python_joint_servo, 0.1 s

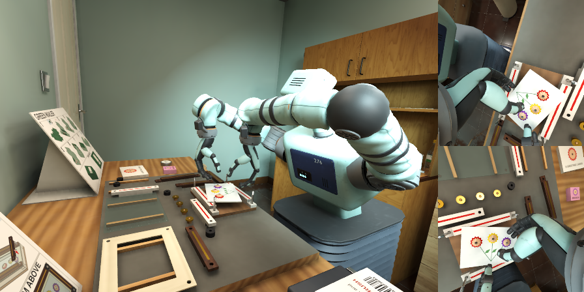R joints 130 61 -88 101 -96 106 -86, 513 -77 919, -33 55 -77, 35 -68 -64, 37, tips 13 15 104, 18 64 105, 3 65 105. L joints 134 45 -82 110 -95 96 38, 461 -20 913, 56 -31 -77, 70 -31 64, 36, tips 13 -16 104, 18 -64 105, 4 -65 105. Torso joints 85. Base. Camera 783 514 1131, -43 -88 -19, -90 43 5
right.servo_j([2.265, 1.064, -1.530, 1.770, -1.681, 1.846, -1.500])
right.gripper.move(0.037)
right.move_thumb(0.013, 0.015, 0.104)
right.move_index(0.018, 0.064, 0.105)
right.move_middle(0.003, 0.065, 0.105)
left.servo_j([2.337, 0.778, -1.432, 1.925, -1.662, 1.677, 0.665])
left.gripper.move(0.036)
left.move_thumb(0.013, -0.016, 0.104)
left.move_index(0.018, -0.064, 0.105)
left.move_middle(0.004, -0.065, 0.105)
torso.move(0.085)
base.move(0.000, 0.000, 0.000)

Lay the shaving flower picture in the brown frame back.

right.servo_j([2.263, 1.129, -1.522, 1.870, -1.660, 1.804, -1.167])
right.gripper.move(0.039)
right.move_thumb(0.013, 0.014, 0.104)
right.move_index(0.017, 0.064, 0.105)
left.servo_j([2.333, 0.821, -1.445, 1.908, -1.642, 1.687, 0.361])
left.gripper.move(0.031)
left.move_thumb(0.013, -0.018, 0.104)
left.move_index(0.018, -0.063, 0.105)
left.move_middle(0.004, -0.064, 0.104)
